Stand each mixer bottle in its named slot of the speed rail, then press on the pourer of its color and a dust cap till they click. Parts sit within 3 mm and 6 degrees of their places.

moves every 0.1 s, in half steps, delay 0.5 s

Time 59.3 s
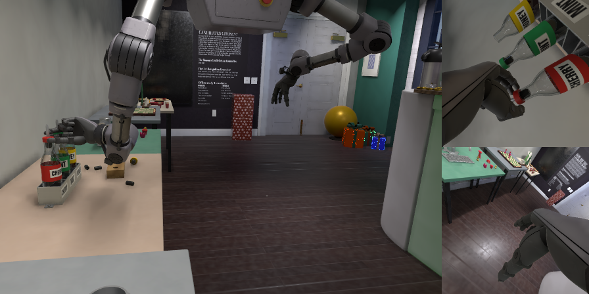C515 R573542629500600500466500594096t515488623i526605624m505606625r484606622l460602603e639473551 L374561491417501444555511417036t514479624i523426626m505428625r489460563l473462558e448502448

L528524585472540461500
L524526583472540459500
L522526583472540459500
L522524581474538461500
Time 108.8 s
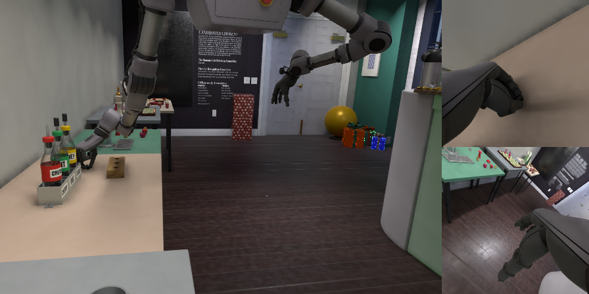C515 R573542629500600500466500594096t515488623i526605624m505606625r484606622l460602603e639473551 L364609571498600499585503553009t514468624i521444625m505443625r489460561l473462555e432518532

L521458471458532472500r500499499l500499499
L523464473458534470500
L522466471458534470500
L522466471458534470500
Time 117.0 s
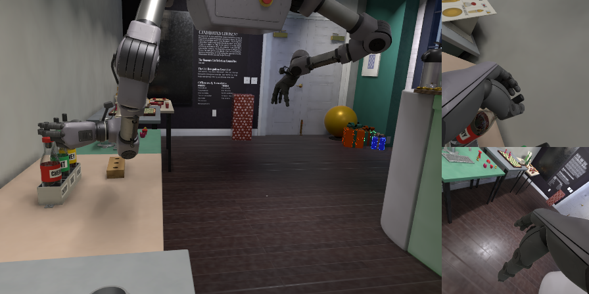C515 R573542629500600500466500594096t515488623i526605624m505606625r484606622l460602603e640473551 L372552487403498524524498597026t515475624i522434626m505434625r489460563l473462557e449503449

L500464500
L500452502
L501456510
L501472522
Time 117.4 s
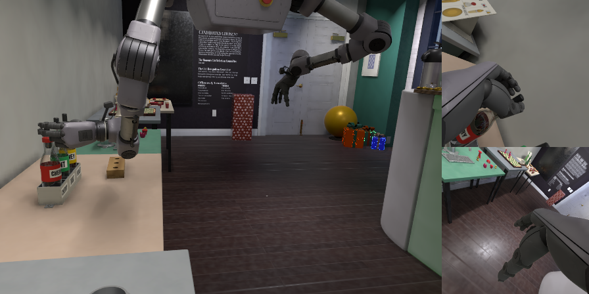C515 R574542629500600500466500594096t515488623i526605624m505606625r484606622l460602603e640473551 L372551487403498524524498597024t515473624i522434626m505433625r489460566l473462559e449502448

L502492530
L502504530
L501512522
L501518510
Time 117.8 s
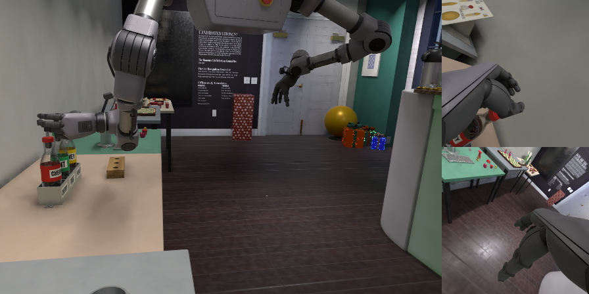C515 R573542629500600500466500594096t515488623i526605624m505606625r484606622l460602603e640473551 L372543487403498524524498597024t515473624i522434626m505433625r489460566l473462559e447498444

L502522502
L504520498
L504518498
L506522496
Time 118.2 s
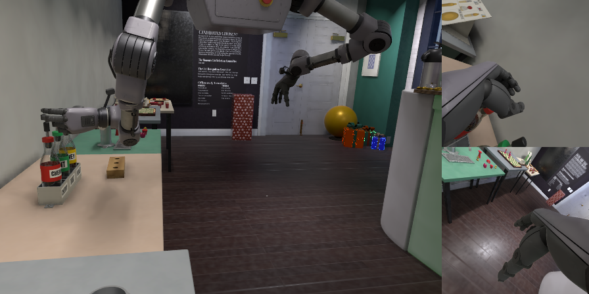C515 R573542629500600500466500594096t515488623i526605624m505606625r484606622l460602603e640473551 L372543493403498524524498597024t515473624i522434626m505433625r489460566l473462559e448502448

L506522498
hold
L504512498
L502504498m500501499
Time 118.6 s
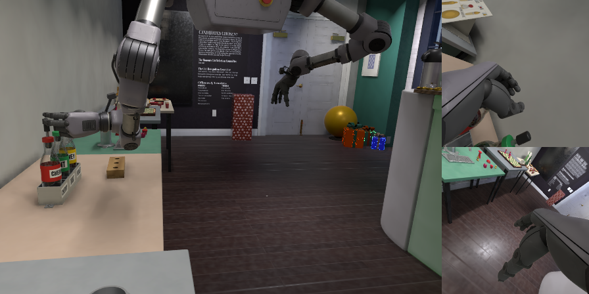C515 R573543629500600500466500594096t515488623i526605624m505606625r484606622l460602603e639473551 L372545493403496525525499597024t515473624i522434626m505433625r489460566l473462559e450503450

L502494500
L500484500
L500482500
L498488500
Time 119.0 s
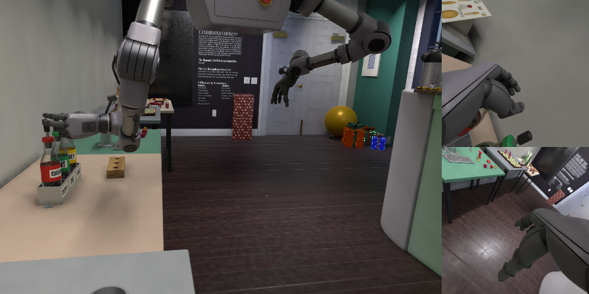C515 R573543629500600500466500594096t515488623i526605624m505606625r484606622l460602603e639473550 L372546493403496525525500597024t515473624i522434626m505433626r489460566l473462559e450504450

Lm500500501
hold
Lt500501500m500499500
L510498497t500504501i500496500m500496500
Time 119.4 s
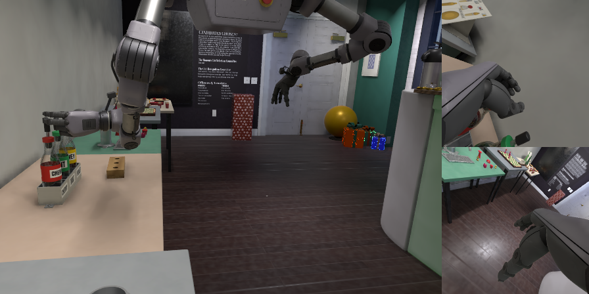C515 R573542629500600500466500594096t515488623i526605624m505606625r484606622l460602603e640473551 L372543493403498524524498597024t515473624i522434626m505434625r489460566l473462559e449502448

L524494495t500508500i501492500m500492500
L549490487t500510500i501490500m500490500
L573484480t500511500i501489500m500489500
L589482475t500511500i501489500m500489500
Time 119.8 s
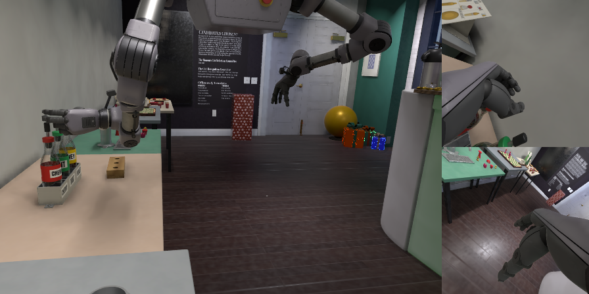C515 R573542629500600500466500594096t515488623i526605624m505606625r484606622l460602603e640473551 L372543493403498524524498597024t515473624i522434626m505434625r489460566l473462559e449502448

L593480475m500493500
L577484482
L555490487
L530494492
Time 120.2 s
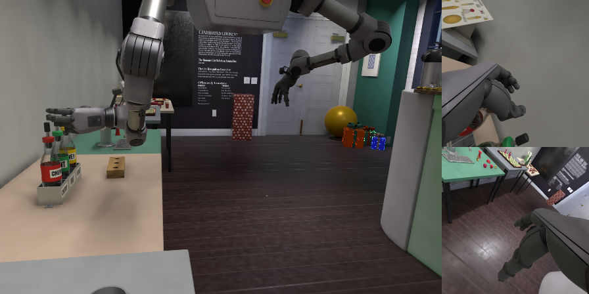C515 R573542629500600500466500594096t515488623i526605624m505606625r484606622l460602603e639473551 L381541491403498524524498597045t515483624i523423626m505423625r489460566l473462559e456500445

hold
L502500498
hold
hold
